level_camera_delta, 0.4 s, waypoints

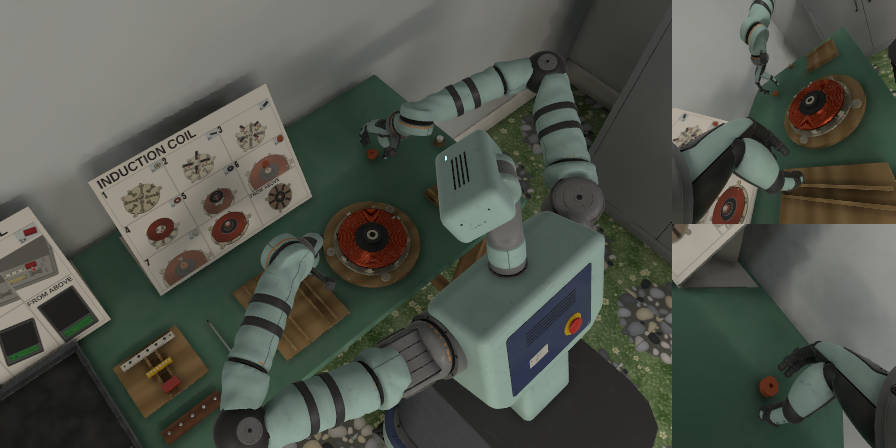R 98 1157 953, 0 100 0, -70 0 71, 49, tips 12 8 105, 20 70 105, 5 70 105. L -44 1083 590, 1 100 0, -26 0 -97, 15, tips 13 -20 105, 12 -59 105, 6 -37 62. Base. Camera 1960, 0 84 53, 100 0 0

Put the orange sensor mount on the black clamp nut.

R499500499500500500500t500500500i500501500m500500500 L500500500t500500500i500500500m500500499 B500500500
